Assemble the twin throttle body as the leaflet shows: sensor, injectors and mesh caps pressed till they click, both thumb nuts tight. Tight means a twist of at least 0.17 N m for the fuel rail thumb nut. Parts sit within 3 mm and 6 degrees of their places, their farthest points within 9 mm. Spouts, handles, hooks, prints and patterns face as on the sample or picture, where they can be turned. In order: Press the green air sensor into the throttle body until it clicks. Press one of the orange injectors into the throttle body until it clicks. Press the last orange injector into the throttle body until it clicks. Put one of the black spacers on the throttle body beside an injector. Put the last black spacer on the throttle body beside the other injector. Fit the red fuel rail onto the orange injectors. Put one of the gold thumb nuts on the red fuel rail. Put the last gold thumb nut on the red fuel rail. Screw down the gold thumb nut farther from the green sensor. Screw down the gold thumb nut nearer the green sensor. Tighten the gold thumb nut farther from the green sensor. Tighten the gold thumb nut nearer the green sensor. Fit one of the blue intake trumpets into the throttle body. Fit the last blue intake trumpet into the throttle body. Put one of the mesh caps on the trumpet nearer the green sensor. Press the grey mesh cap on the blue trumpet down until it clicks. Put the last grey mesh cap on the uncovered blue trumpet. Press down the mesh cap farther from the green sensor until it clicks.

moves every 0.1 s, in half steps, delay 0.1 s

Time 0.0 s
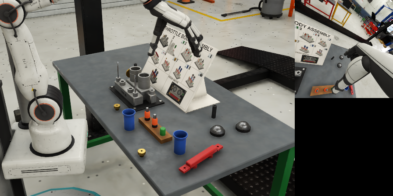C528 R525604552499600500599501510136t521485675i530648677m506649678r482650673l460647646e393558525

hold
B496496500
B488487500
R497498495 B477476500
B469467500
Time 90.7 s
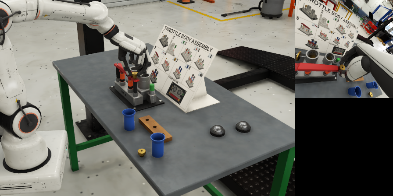C528 R487641587503600502600497499019t521545676i534586678m509587677r486560580l469560572e388557502

R500500498498452502500t500499500i500501500m500501500
R500500498500442502500t500499500m500502500
R500500498500444500500t499498500i500502500m500502500
R499498496502454498500t500498500i500503500m500503500
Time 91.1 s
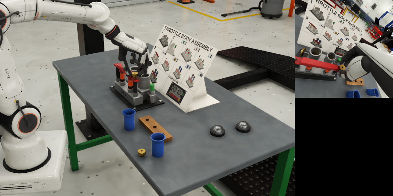C528 R487641587502600501597498524023t521544677i534587678m509588677r486560580l469560572e385557499

R500496498502476498500t500496500i500506500m500504500r500499502l500499502
R500498498t500497500r500498506
Ri500503500r500498505l500498506
Rr500498510l501497508
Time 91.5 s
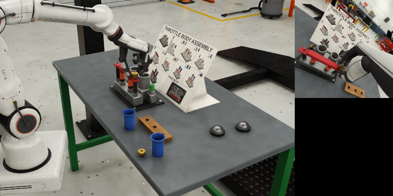C528 R487641587502600502590497544031t521540677i534593678m509592677r486559582l468559574e383557498

R498492498t500497500i500503500m500504501r500499507l501498505
R498474498t500496500i500504500m500505501r500499506l501500502
R500462490500506500500m500504500r500500503l501500502
R503460468500516500500
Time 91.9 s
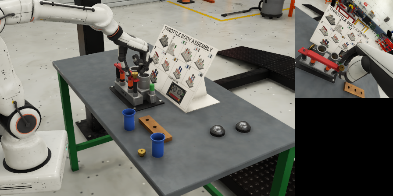C528 R487638587502600502590497543037t521538677i534596678m509596678r486557592l469557580e382557498

R504468450500526500500l500500502
R506480438500534500500l500500502
R504494436500536502500
R504498434498536502500
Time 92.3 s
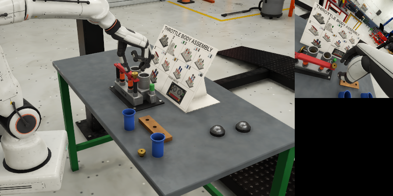C528 R488632576503600503597497523040t521536677i534597678m509597678r486557593l469556583e377558493

R506498434498536500500l501499501
R507498432498538500500
R504500434496536501500
R504500434496536501500
